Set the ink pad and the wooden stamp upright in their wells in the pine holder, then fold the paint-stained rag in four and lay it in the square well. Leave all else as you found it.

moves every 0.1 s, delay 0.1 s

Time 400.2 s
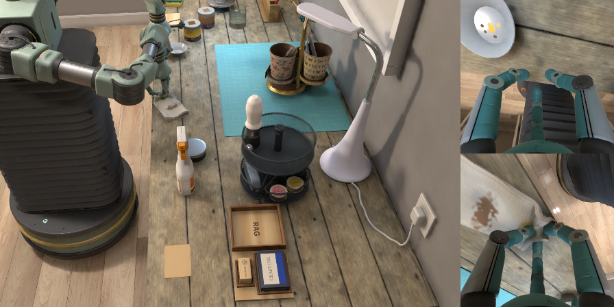C544 R433760605500600500446500584016t500487647i516510647m486509647e422702536 L428751659499600500574500432030t500523647i520488647m479488647e395679720

R499503499i496498500m505497499
Rt500499500i495497500m501499500
Ri495497499m500500499
Rt500504498i494497497m506496497
Rt500510495i487493492m514492492
R499502499t500515492i481489488m521488488
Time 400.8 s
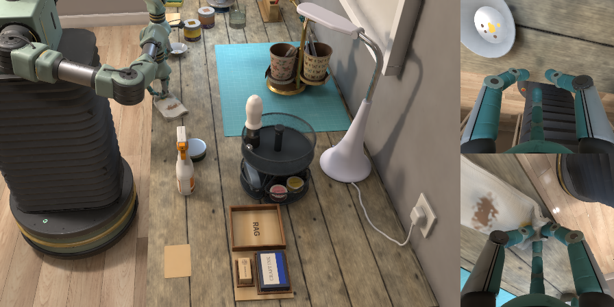C544 R433760605500600500446500584012t500487646i513507646m488507646e422702536 L428751660499600500574500432030t500523647i520488647m479488647e395679720

Rt500515492i481489488m521488487
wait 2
R501490496505500503500
R502480492510500506500
R506471486517500510500
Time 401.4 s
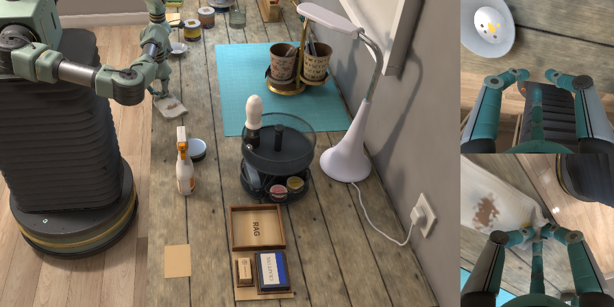C544 R433759605498600503446496584009t500488645i512507645m489507646e422702534 L428751660499600500574500432030t500523647i520488647m479488647e395679720

R509468482521500512500
R512471476526500516500
R516477471529500518500
R519485467532500520500
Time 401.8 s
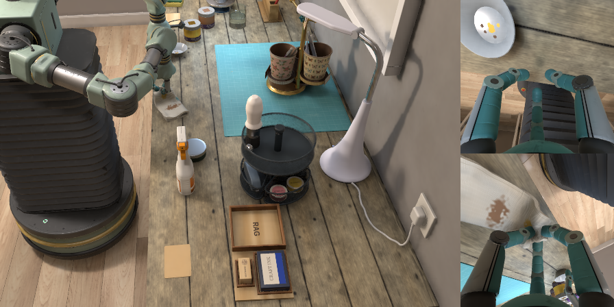C544 R436750599482595527449468580009t500489645i512507646m490507646e417704520 L428751659499600500574500432030t500523647i520488647m479488647e395679720

R521494464533500520500
R521503464532501518500
R520510466529501517500
R517515470525501514500
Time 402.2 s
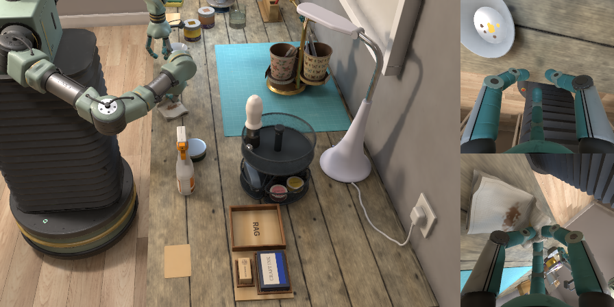C544 R443749589464574556460433563009t500490644i512508646m490508646e410712511 L428751659499600500574500432030t500523647i520488647m479488647e395679720

R514518476520500511500
R509514485513500507500
R504508492t500512494
Rt500504497i490493493m510492492
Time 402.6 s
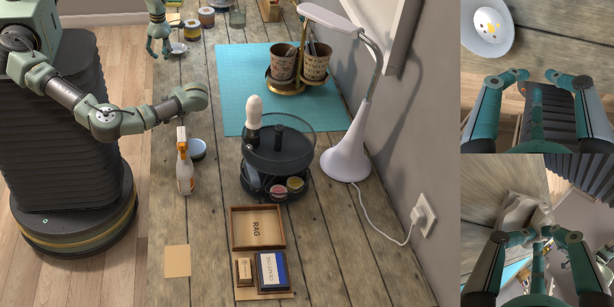C544 R447753583457559568468419550008t500490644i512508646m490508646e409716511 L428751659499600500574500432030t500523647i520488647m479488647e395679720

Rt500488501i506502498m494502498
Rt500478502i516508500m482508500
Rt500478502i518510501m481510501
Ri514508502
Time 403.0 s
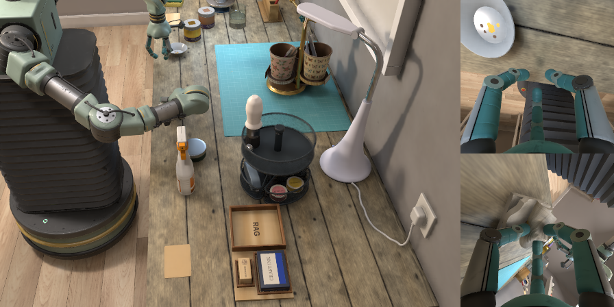C544 R447753583457559569468419549033t500474646i521512645m480512646e408716511 L428751659499600500574500432030t500523647i520488647m479488647e395679720

Rt500496501i506503501m494504501
hold
R499497500
R500489498t500499500
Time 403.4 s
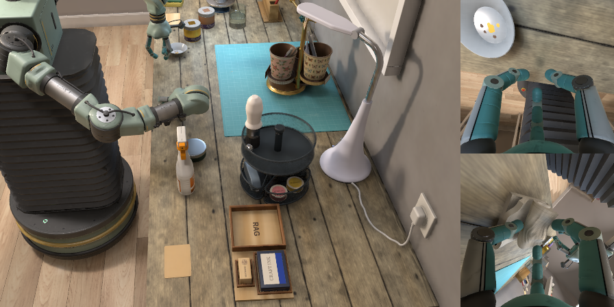C544 R447753583457559568468419549052t500466647i530517646m470517647e409716511 L428751659499600500574500432030t500523647i520488647m479488647e395679720

R502478495
R503468493499500500500
R503464493497500498500t500496500i503502500m497501500
R500471497488500493500
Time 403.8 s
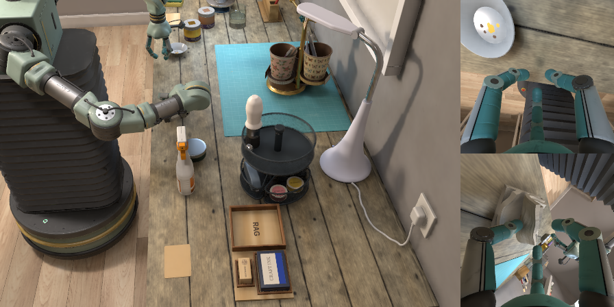C544 R448746581457559568468420550054t500465647i530517647m470518647e409712510 L428751659499600500574500432030t500523647i520488647m479488647e395679720

R497482502479500487500
R495493507470500482500
R493500511466500479500
R492503512464500478500
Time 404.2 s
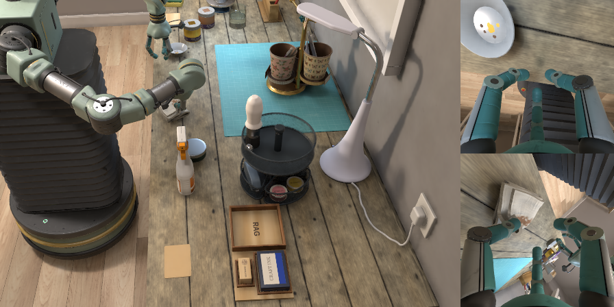C544 R447743582468581549457441568059t500462647i533519647m467519647e411704509 L428751659499600500574500432030t500523647i520488647m479488647e395679720

R492504513465500477500
R492504512466500478500
R493503511469500480500
R494502508476500485500
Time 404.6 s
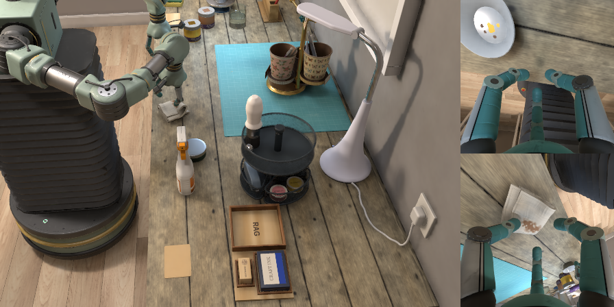C544 R446745584490598516447482583060t500462647i533519647m467519647e415695515 L428751659499600500574500432030t500523647i520488647m479488647e395679720

R496501506483500489500
hold
hold
hold
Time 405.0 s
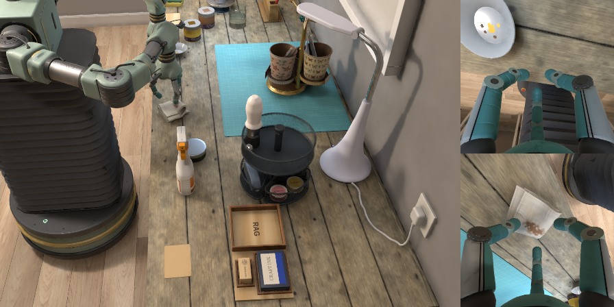C544 R445746585500600501446499584060t500462647i533519647m467519647e418691520 L428751659499600500574500432030t500523647i520488647m479488647e395679720

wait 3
R498499500
R498499501
hold
hold
R499501500499500500500
R500509499
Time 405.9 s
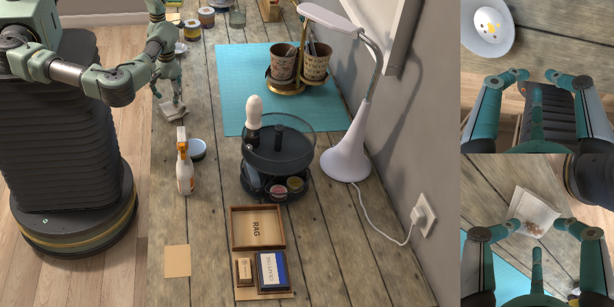C544 R445746586500600501446499584060t500462647i533519647m467519647e418691520 L428751659499600500574500432030t500523647i520488647m479488647e395679720

R501519498499501500500
R502529496500502500500
R503534496500503500500
R504533495
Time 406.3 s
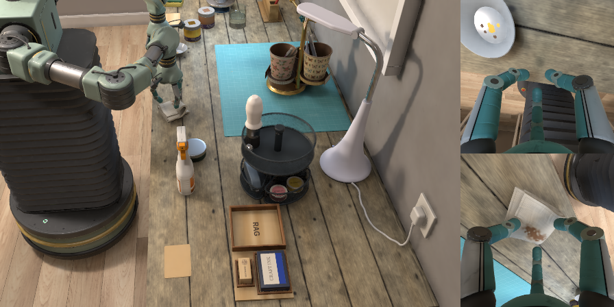C544 R446753585500600500447500585060t500462647i533519647m467519647e418695520 L428751659499600500574500432030t500523647i520488647m479488647e395679720

R503529497499502500500
R501521498
R500514499
R500509498m498500500
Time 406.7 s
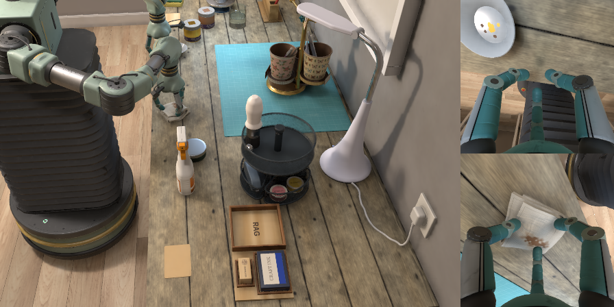C544 R447759584500600500449500586059t500462647i533519646m469519646e417699520 L428751659500600500574500432030t500523647i520488647m479488647e395679720

R500505498
R500504498
R500504498500500500500m498500501
Ri499500501
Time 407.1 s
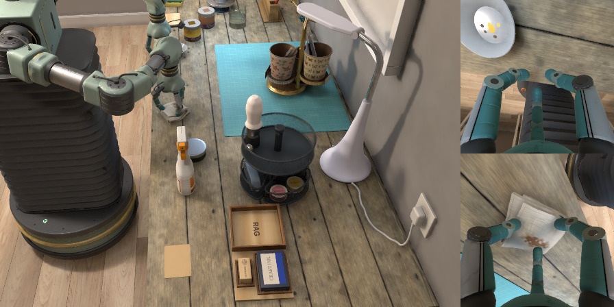C544 R447759584500600500449500586059t500463646i533519646m469519646e418699521 L428751659499600500574500432030t500523647i520488647m479488647e395679720

R499504499t500504500i497498501m501498501
R499503499t500505500m502497501
Ri496498500m503497501
Rt500505500i496497500
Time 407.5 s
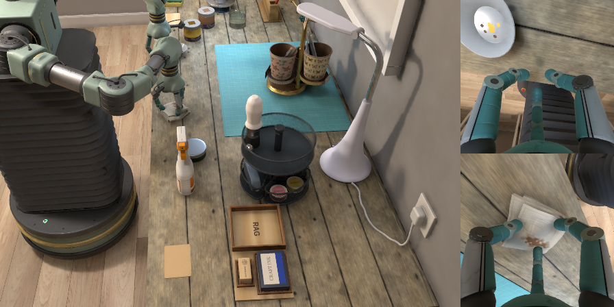C544 R447759584500600500449500586055t500466646i532519646m470519646e417699520 L428751659499600500574500432030t500523647i520488647m479488647e395679720

Rt500505500m503497500
Ri496498500m504497500
Rt500505500i496498500
R499503499t500505500m504497500
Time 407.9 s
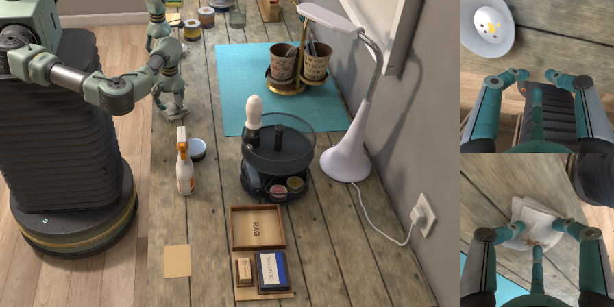C544 R447759584500600500449500586048t500471646i530517646m472517646e417699520 L428751659499600500574500432030t500523647i520488647m479488647e395679720

Rt500505500i496498500
Rt500505500i496498500m503497500
Rt500505500m503497500
Rt500505500i497498500m503497500
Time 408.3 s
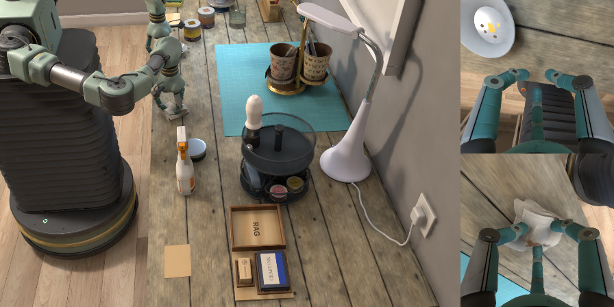C544 R447759584500600500449500586040t500477647i527516646m475515646e417699520 L428751659499600500574500432030t500523647i520488647m479488647e395679720

Rt500505500i497498500m503497500
Rt500505500m503497501
Rt500506500i497498501m504497501
R498504499t500506500m504497500
